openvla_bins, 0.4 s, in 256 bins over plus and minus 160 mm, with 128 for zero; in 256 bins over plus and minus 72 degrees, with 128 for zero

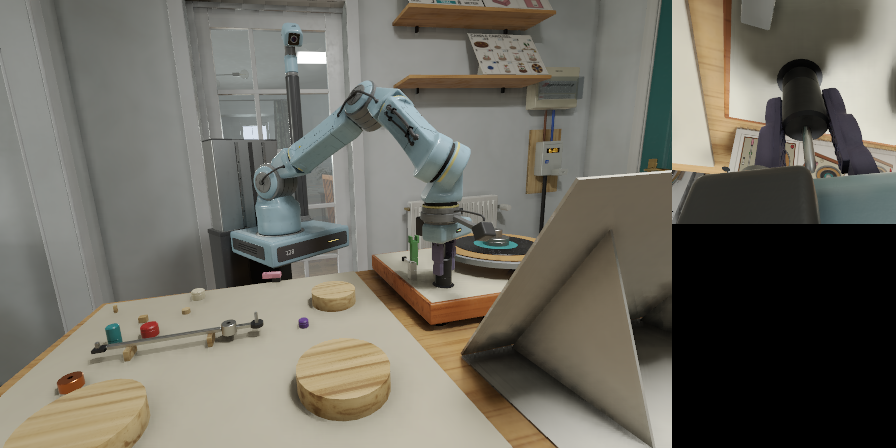R 194 81 575, 6 98 19, 77 -16 62, 29. Base. Camera 287, -5 -98 -19

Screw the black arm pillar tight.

127 128 130 129 151 132 74 128 128 128
